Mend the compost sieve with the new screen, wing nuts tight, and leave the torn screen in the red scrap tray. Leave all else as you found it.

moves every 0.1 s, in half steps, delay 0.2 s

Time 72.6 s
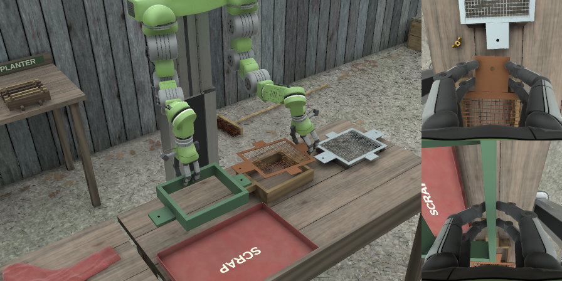C532 R467744581500600500445500583008t518489646i518513646m482513646r482489646e452702654 L586760653526595516550501413046t519531646i518469646m482464647r482536647e540714713

L499492504i500501500m500503499r500495499
L500494502497500503500t499500500i500504499m500507498r500491498
L500496502t500497500i500508499m500512498r500486498
Lt500493498i500513497m500516496r500481496
Lt500492499i500514497m500517497r500480496
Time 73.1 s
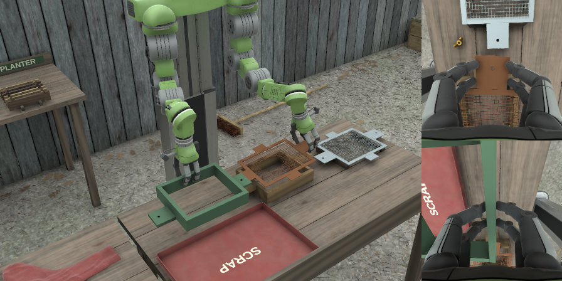C532 R468744581500600500445500583008t518489646i518513646m482513646r482489646e452702654 L586758653525596516551501414047t518532646i518469646m482463647r482539647e540712713

Lt500494499i500512497m500515497r500482496
Lt500496499i500510498m500513498r500484497
L499502504t500498500i500507499m500510499r500487498
L500510508497498503500i500506499m500508499r500488498
L499522512496498509500t500499500i500505499r500489498
L499530514493496513500m500508499
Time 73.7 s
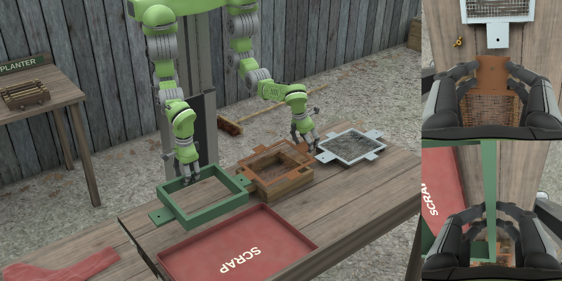C532 R467744581500600500445500583008t518489646i518513646m482513646r482489646e452702654 L585758653524596515551501414046t519531646i518469646m482463647r482538647e540712713

L499532514493496511500t500500499m500507499r500490499
L500528510494498509500i500504500
L499520506497498503500i500504499r500489498
L499512504501500496500t500496500i500509498m500512498r500485497
L498506501507500487500t500492499i500515496m500518496r500478495
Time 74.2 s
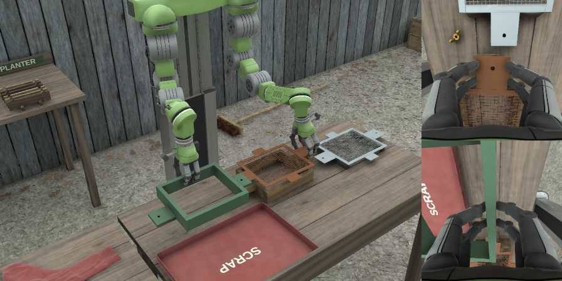C532 R468744581500600500445500583008t518489646i518513646m482513646r482489646e452702654 L585766655516598511553501415046t519531645i518469646m482463647r482539647e541717717

L498504501511500482500t500491499i500516496m500520496
L498504501513500481500t500493499i500514497m500517497r500480497
L498504501514500479500t500495499i500510498m500513498r500484498
L498506501511500480500t500498500i500507499m500509499r500488499
L499508504510500484500t500507501i500496500m500502500r500494499
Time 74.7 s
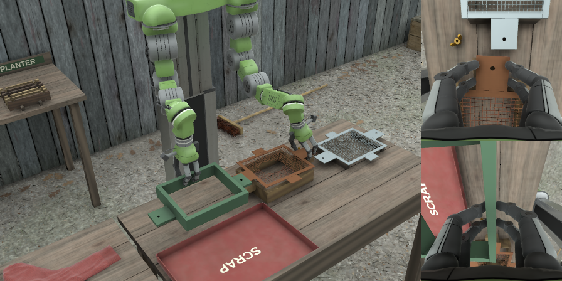C532 R467744581500600500445500583008t518489646i518513646m482513646r482489646e452702654 L585768656527595518553501415045t518531646i518470646m482464646r482538646e539718715

L501508504506500491500i500495500m500503500r500493499
Li500495501r500492500
Li500495501m500503501r500492500
L500502506500500500500r500491500
Lm500505500
